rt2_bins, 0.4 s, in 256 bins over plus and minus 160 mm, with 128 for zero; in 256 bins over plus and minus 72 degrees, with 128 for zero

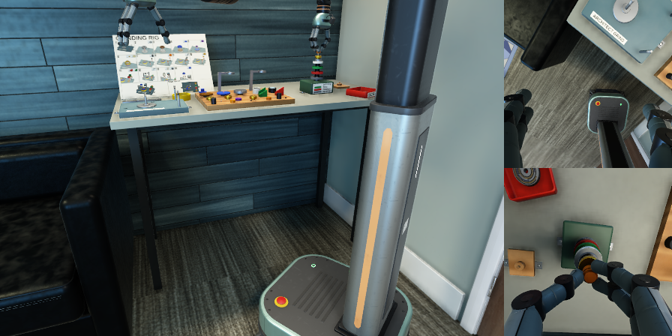R 421 -585 1046, 2 5 -100, 41 91 6, 7, tips 0 -13 145, 12 12 147, -12 12 146. L 563 239 1105, 0 0 -100, 0 -100 0, 126, tips 0 75 145, 12 -74 147, -12 -74 147. Base. Camera -300 840 1124, 57 -72 -39, -79 -62 -1

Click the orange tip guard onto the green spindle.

0 128 128 125 127 128 128 255 128 128 128 128 128 128 128 128 128 128 128 128 128 128 128 0 128 128 128 128 128 128 128 128 128 128 128 128
